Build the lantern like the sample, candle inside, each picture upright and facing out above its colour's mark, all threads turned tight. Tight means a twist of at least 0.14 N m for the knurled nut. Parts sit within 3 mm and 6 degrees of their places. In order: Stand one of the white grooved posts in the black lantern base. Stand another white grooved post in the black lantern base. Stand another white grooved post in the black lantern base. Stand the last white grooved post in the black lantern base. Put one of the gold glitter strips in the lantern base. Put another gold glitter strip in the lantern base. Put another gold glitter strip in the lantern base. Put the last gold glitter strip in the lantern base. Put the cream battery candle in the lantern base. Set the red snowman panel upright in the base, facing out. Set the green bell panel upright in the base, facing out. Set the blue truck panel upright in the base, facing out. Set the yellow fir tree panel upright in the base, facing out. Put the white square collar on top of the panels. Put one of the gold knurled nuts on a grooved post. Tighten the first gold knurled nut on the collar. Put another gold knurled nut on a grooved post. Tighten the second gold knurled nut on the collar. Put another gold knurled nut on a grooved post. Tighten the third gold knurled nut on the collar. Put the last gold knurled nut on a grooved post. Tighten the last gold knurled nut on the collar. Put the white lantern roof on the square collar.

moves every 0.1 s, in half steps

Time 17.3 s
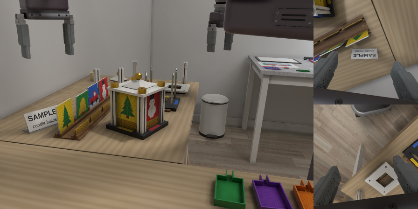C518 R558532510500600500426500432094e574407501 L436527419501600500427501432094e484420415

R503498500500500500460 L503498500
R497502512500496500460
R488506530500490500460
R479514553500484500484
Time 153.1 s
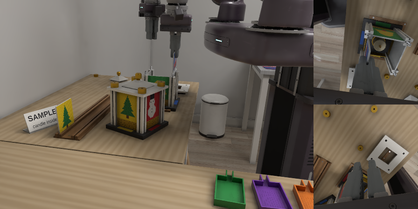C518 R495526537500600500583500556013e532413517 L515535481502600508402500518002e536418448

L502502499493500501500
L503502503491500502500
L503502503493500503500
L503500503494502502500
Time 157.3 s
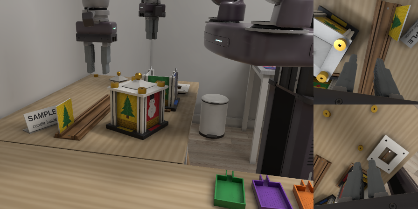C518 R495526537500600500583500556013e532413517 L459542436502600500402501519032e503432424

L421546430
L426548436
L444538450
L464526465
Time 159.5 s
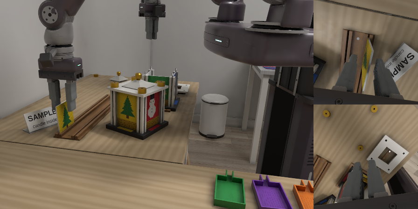C518 R495526536500600500583500556013e532413517 L441562421501600500402501519032e490455416

hold
hold
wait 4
L502498499500500500468
hold
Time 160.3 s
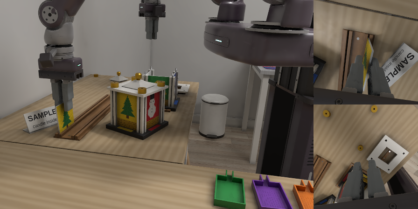C518 R495526536500600500583500556013e532413517 L441562421501600500402501519002e490455416

hold
hold
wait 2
L502478499
L503462497
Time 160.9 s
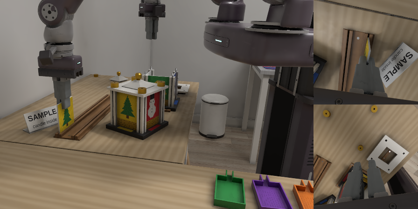C518 R495526536500600500583500556013e532413517 L441561421501600500402501519002e490454416

L504458499
L503466500
L502480499
L502492499
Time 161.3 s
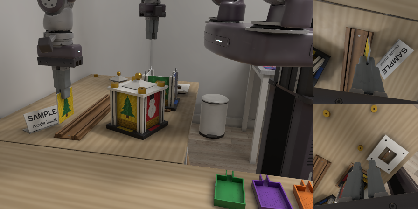C518 R495526537500600500583500556013e532413517 L441554421501600500402501519002e492449416

hold
hold
L502498499 B499499500
B494493500
B484483499
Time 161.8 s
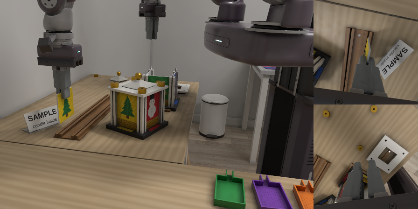C518 R495526537500600500583500556013e533413518 L442554422501600500402501519002e493449417

B473471498
B466463498
B463460498
B465462497
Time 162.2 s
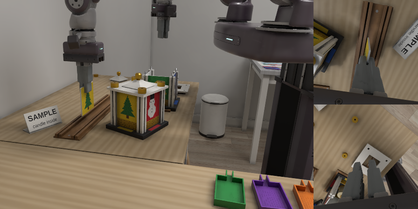C518 R508526553500600500583500556013e545413533 L454553438501600500402501519002e505448432

B472469498
B482480499
hold
hold
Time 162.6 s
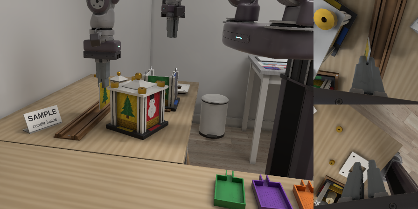C518 R516526564500600499583501556013e553413543 L462553449501600500402501520002e512449442

hold
hold
hold
hold
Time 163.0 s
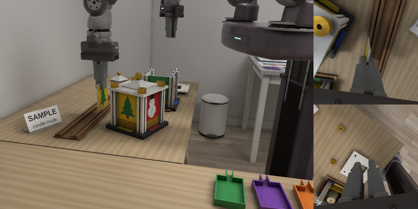C518 R515526562500600500583500556013e553413542 L461554448501600500402501520002e512449442

hold
hold
L513484510500486500500
L530466527500470500500
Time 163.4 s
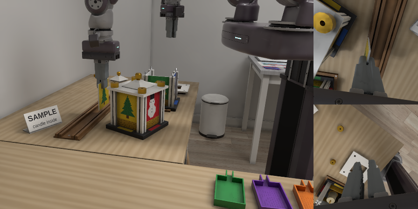C518 R515526563500600500583500556013e553413543 L462553449501600500401501516002e512448443

L546446545500456500500
L557436555500446500500
L560430559502438499500
L559432561502438499500
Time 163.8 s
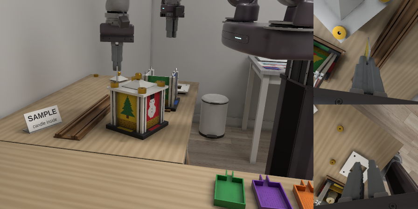C518 R516526563500600500583500556013e553413543 L472541460500600500402500479002e521434449

L561434564502436499500
L565442565502436499500
L569452567502434499500
L573464572502434499500
